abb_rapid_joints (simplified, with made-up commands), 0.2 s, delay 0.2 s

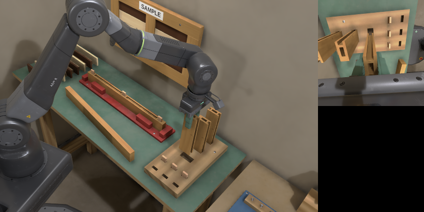R joints 50 43 68 0 70 59, 376 -486 205, 0 0 -100, -95 33 0, 22. Torso joints 471. Base. Camera -413 -644 973, 70 25 -66, 40 -91 8
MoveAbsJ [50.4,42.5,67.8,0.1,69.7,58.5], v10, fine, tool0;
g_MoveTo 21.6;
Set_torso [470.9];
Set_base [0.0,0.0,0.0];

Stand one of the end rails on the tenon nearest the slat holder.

MoveAbsJ [41.7,35.0,73.9,0.1,71.2,67.2], v300, fine, tool0;
g_MoveTo 0.0;
Set_base [-0.2,-0.1,0.0];
